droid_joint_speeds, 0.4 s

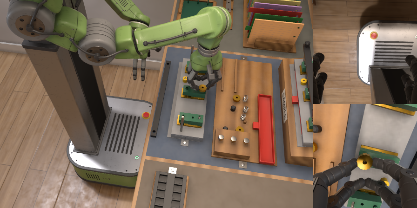R joints -15 -40 77 67 133 131 -47, 394 -109 895, 0 0 -100, -96 -26 0, 19, tips 18 -17 147, 18 18 147, -18 6 144, -18 -6 144. L joints -22 -50 27 74 164 59 -84, 126 180 602, 0 0 -100, 0 -100 0, 126, tips 18 74 147, 18 -74 147, -18 -74 147, -18 74 147. Torso joints 765. Base. Camera 357 -750 1692, -10 55 -83, 99 16 -1

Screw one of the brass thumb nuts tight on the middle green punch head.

[0.05, 0.29, -0.37, 0.22, -0.13, 0.19, 1.79, 0.97, 0.001, 0.022, -0.012, 0.000, -0.026, -0.018, 0.000, -0.026, -0.017, 0.000, 0.029, -0.019, 0.00, 0.00, 0.00, 0.00, 0.00, 0.00, 0.00, 0.00, 0.000, 0.000, 0.000, 0.000, 0.000, 0.000, 0.000, 0.000, 0.000, 0.000, 0.000, 0.000, 0.000, 0.000, 0.000, 0.000]
